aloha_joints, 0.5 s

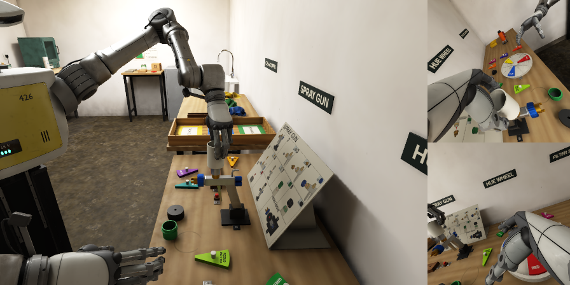R joints 37 51 -41 98 -87 28 -150, 616 -60 200, -8 84 -53, 97 18 13, 104, tips 9 -10 133, 25 112 135, 6 113 135, -11 113 131. L joints 125 81 -134 119 113 -24 -3, 604 310 271, 0 0 -100, -72 69 1, 60, tips 12 -13 134, 26 -89 135, 7 -89 135, -11 -43 71. Torso joints 708. Base. Camera 938 -294 596, -45 80 -40, 87 49 -1
[2.180, 1.416, -2.342, 2.070, 1.964, -0.413, -0.052, 0.58, 0.012, -0.013, 0.134, 0.026, -0.089, 0.135, 0.007, -0.089, 0.135, -0.011, -0.043, 0.071, 0.652, 0.899, -0.717, 1.715, -1.515, 0.481, -2.616, 1.00, 0.009, -0.010, 0.133, 0.025, 0.112, 0.135, 0.006, 0.113, 0.135, -0.011, 0.113, 0.131, 0.708, 0.000, 0.000, 0.000]

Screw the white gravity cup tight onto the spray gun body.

[2.116, 1.469, -2.333, 2.234, 1.063, -0.590, 1.170, 0.58, 0.012, -0.012, 0.134, 0.026, -0.089, 0.135, 0.007, -0.089, 0.135, -0.011, -0.044, 0.071, 0.653, 0.901, -0.717, 1.716, -1.515, 0.481, -2.614, 1.00, 0.009, -0.010, 0.133, 0.025, 0.112, 0.135, 0.007, 0.113, 0.135, -0.011, 0.113, 0.131, 0.707, 0.000, 0.000, 0.000]
